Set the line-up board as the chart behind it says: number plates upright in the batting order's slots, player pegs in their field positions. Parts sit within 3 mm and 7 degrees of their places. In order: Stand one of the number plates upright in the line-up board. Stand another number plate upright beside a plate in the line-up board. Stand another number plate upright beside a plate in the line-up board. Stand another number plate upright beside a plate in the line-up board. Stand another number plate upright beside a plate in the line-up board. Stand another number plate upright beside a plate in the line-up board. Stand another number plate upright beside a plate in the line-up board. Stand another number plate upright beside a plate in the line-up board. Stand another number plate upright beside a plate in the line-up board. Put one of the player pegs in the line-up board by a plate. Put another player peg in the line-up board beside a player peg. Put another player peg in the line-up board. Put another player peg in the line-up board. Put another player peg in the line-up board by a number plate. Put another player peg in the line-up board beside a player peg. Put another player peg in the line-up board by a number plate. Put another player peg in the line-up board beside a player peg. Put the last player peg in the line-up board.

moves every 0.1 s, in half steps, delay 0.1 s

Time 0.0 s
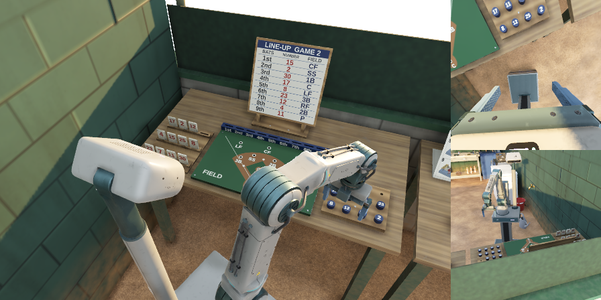C546 R584724399500600500575500434110e518635348

hold
B500500502
B500500509
B500500519
B500500530
R499500502 B500500539
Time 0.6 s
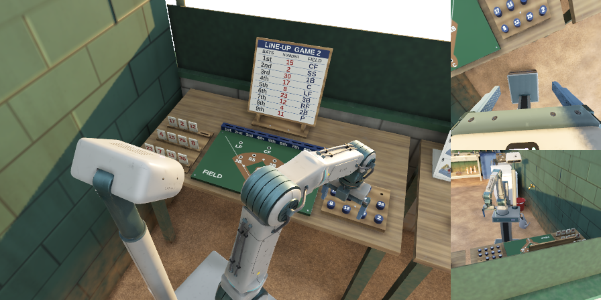C546 R582724401500600500576500435110e518635349

B500500547
R499500502 B500500554
B500500561
B500500568
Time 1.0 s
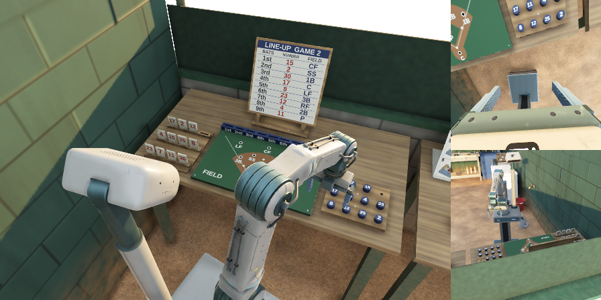C546 R574724410500600500583500444110e514635352

B500500575
B500500580
R497500501 B500500584
B500500587
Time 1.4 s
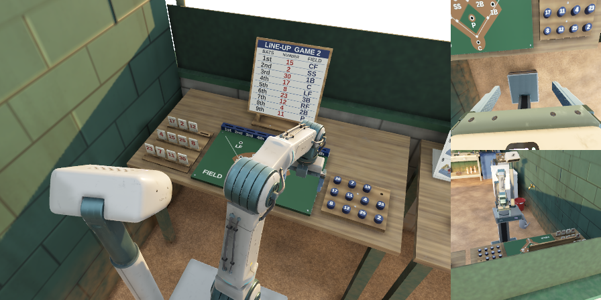C546 R552724426500600500593500463110e508635356

B500500589
B500500590
B500500591
B500500590
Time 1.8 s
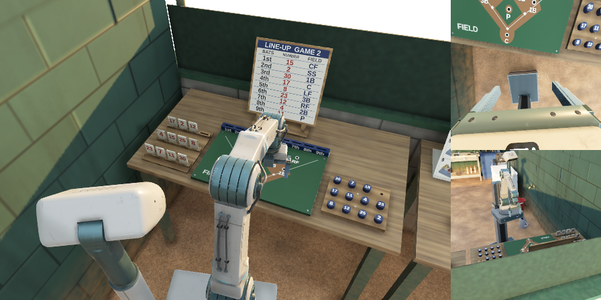C546 R525724438500600500599500487110e499635359

B500500587
B500500583
B500500579
B500500574
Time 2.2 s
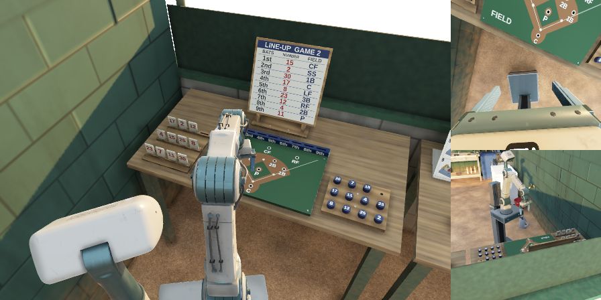C546 R496724443500600500599500511110e490635360

B500500568
R503500499 B500500561
B500500553
B500500545
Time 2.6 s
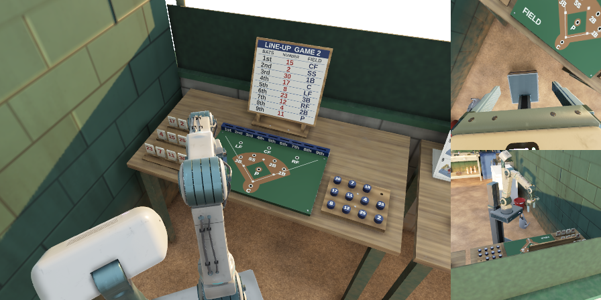C546 R475724442500600500596500528110e483635359

B500500536
R502500501 B500500527
B500500517
R503500502
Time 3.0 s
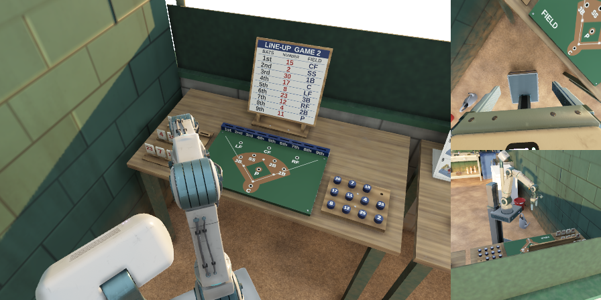C546 R460724439500600500592500540110e479635358

B505500497
B515500487
R499500502 B528499475
R499502504 B540499465
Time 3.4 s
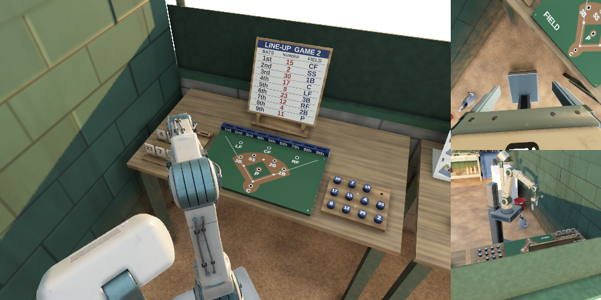C546 R460724440500600500591500540110e478635360

B550498456
B559497451
B565497444
B569496443
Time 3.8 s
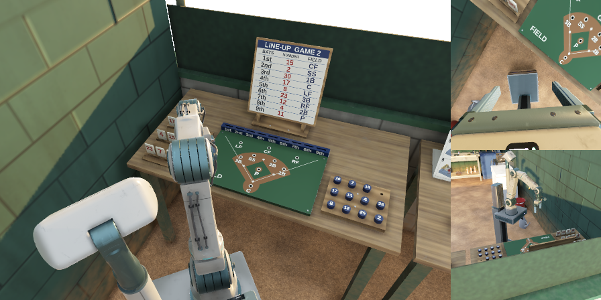C546 R466724461500600500595500530110e476635378

R502500501 B571496442
B571496441
B568496444
B563497448
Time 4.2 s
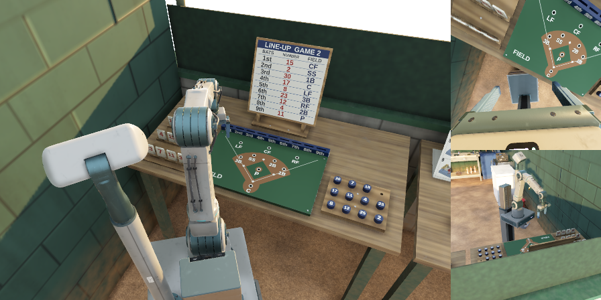C546 R480724490500600500599500514110e475635407

B556497453
B548498462
B537498469
B525499481
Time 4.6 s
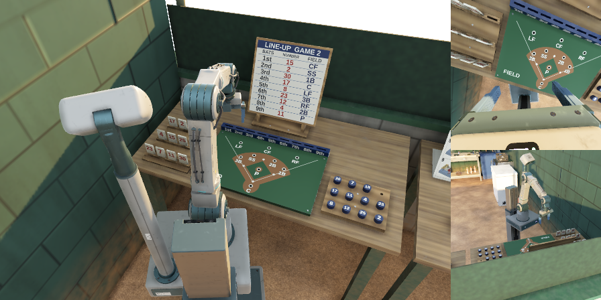C546 R495724512500600500600500500110e479635430

R498498496 B512499491
hold
hold
hold
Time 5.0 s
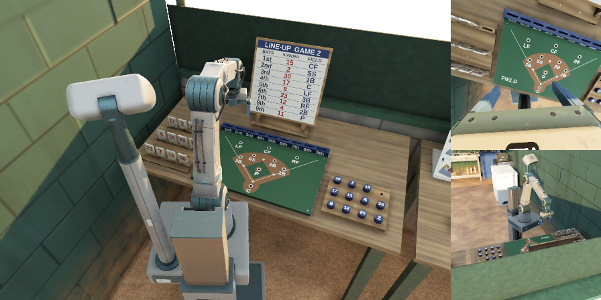C546 R499724518500600500600500496110e480635437

hold
hold
hold
R489504505500500500495 B500500500
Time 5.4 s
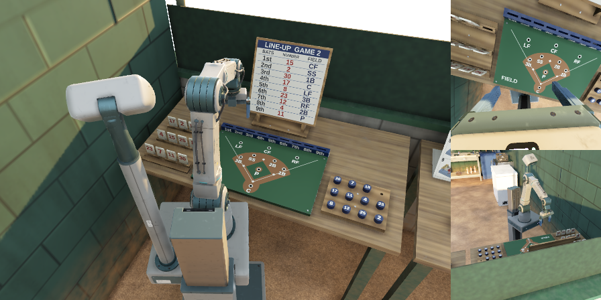C546 R499724518500600500600500497110e480635436

R472510512500496500480
R446520526500486500500
R423528535500474500482
R407536543500462500500
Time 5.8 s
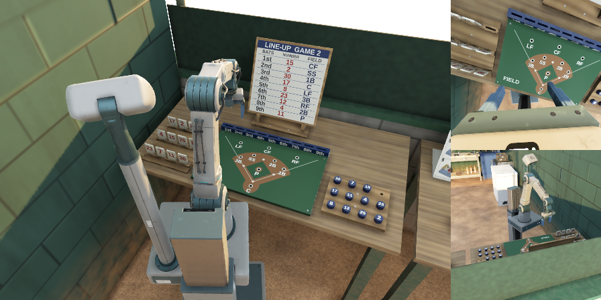C546 R496725519500600500600500498090e480635439

R401538546500454500483
R398538547502452501500
R398538547502450501482
R398538547502450501500
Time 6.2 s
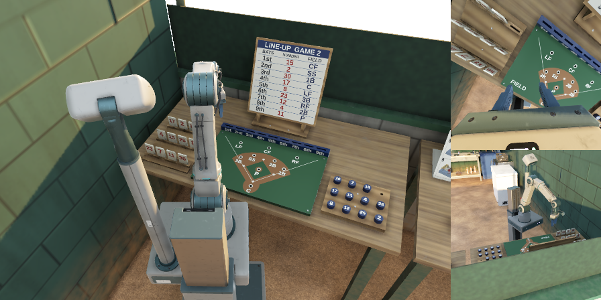C546 R477732528501600499597500525055e477638448

R398538547500450500489
R398538547500452500500
R398538547500452500500
R398538547501452503500
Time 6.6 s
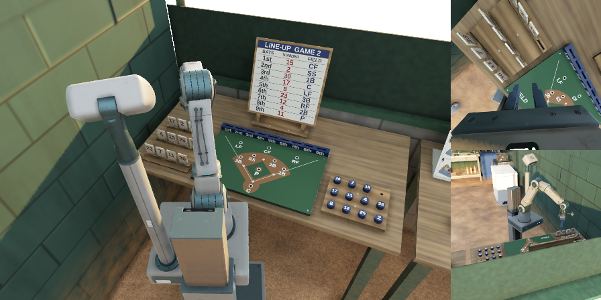C546 R454741538501600500580500560026e472644461

R398540547501452503500
R404546546502452501500
R411554541502456501500
R430560532502468501500
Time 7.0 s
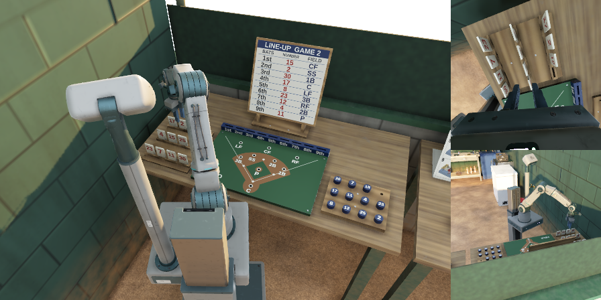C546 R434749548500600499556500583026e465654474

R453560523502480501500
R475548512
R489532505
R499514502
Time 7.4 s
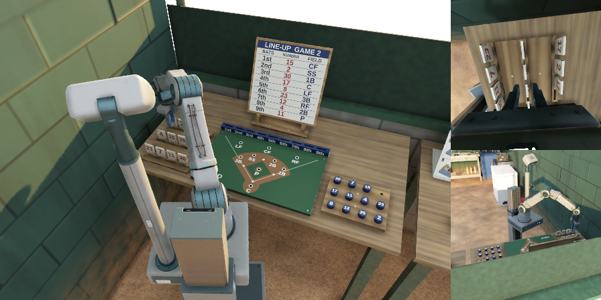C546 R423760553500600500541500591026e460663483

R500506500
hold
hold
hold
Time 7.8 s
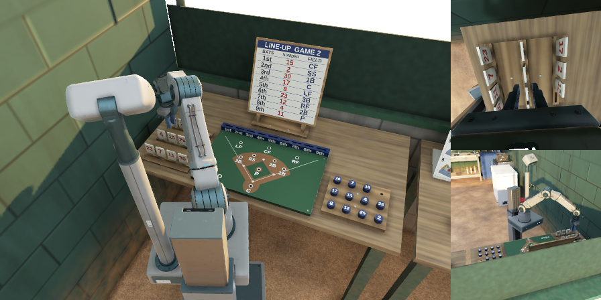C546 R422763553500600500541500591026e459664483

R497510501
R492528502498500499497
R485556504498498499500
R481576506501498498500
R488582504
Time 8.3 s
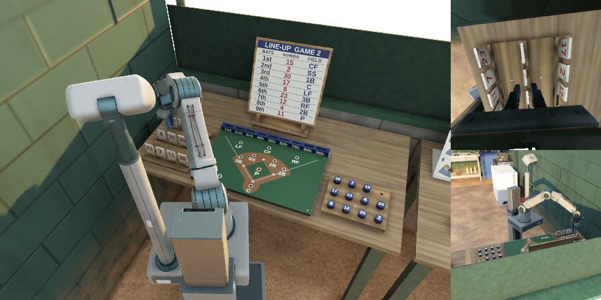C546 R421768554500600499541500591023e458667486

R496574502
R500554500500500500500
R501534498
R500514500
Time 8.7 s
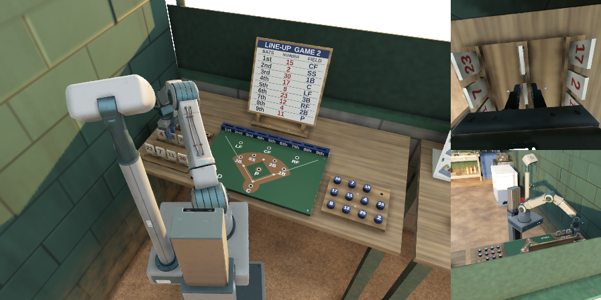C546 R419783554501600500540500592023e455674490

hold
hold
R501500498500500500477
hold
